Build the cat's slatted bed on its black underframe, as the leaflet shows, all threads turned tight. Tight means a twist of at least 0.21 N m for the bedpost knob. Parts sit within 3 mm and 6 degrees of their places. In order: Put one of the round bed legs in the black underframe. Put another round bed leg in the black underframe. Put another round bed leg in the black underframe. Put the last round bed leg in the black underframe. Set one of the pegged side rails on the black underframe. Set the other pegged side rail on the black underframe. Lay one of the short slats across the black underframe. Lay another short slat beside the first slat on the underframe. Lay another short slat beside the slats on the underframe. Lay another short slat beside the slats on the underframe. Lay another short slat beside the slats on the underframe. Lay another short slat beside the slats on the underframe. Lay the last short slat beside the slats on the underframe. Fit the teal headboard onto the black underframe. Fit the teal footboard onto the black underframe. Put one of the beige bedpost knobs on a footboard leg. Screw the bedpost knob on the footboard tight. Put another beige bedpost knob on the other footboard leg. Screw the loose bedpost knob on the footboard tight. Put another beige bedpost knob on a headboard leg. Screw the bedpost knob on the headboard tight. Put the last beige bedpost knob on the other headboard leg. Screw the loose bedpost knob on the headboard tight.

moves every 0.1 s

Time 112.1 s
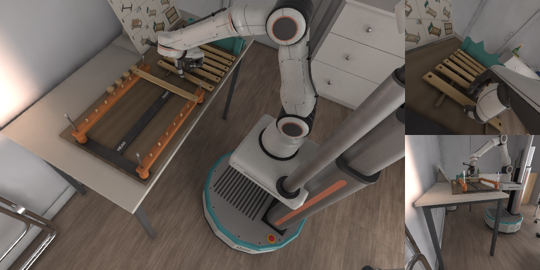C558 R496698464503600505549494587032t521540677i534593678m509593678r486557594l470555585e562582391

R499508499
R500506499500502501500t500504500i500498500m500496500
R501504499t500506500i500495500m500494500
R501502500m500494500
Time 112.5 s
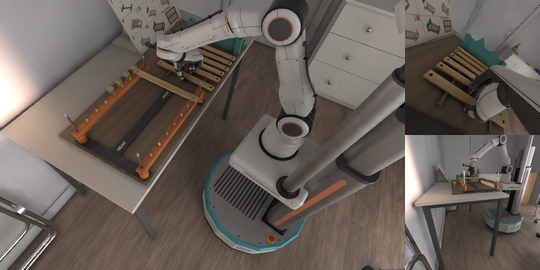C558 R495701463503600505552494585027t521543677i534591678m509590679r486557594l470555585e560583392

R501501500t500501500i500495500m500499499
Rt501508498i499498499m499496498l501500499
Rt502521493i499492497m499490495r500500496l501501497
Rt503533488i498487495m499485494l501501496
